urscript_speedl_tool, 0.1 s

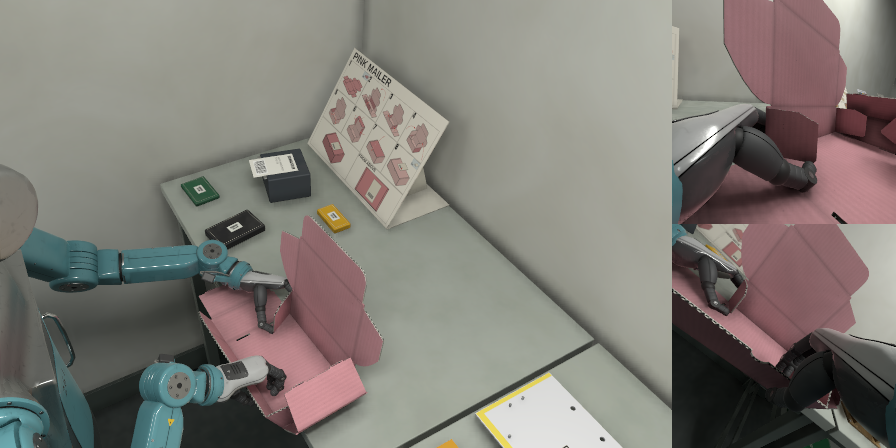R -130 999 661, 25 96 14, 84 -29 46, 27, tips 16 22 124, 21 64 125, 5 65 125. L -94 1030 850, 40 53 -75, -91 33 -25, 57, tips 33 -12 119, 21 -84 126, 4 -84 125. Base. Camera 1037, 0 66 75, 100 0 0

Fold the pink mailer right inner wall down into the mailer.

speedl(in_tool([-0.003, 0.001, -0.014, 0.00, 0.00, 0.00]), a=5) # right
rq_move(128) # right
set_thumb([0.003, 0.030, -0.001]) # right
set_index([0.000, 0.000, 0.000]) # right
set_middle([0.000, 0.000, 0.000]) # right
speedl(in_tool([0.000, 0.000, 0.000, 0.00, 0.00, 0.00]), a=5) # left
rq_move(68) # left
set_thumb([-0.011, 0.000, 0.001]) # left
set_index([0.000, 0.000, 0.000]) # left
set_middle([0.000, 0.000, 0.000]) # left
set_base([0.000, 0.000, 0.00])
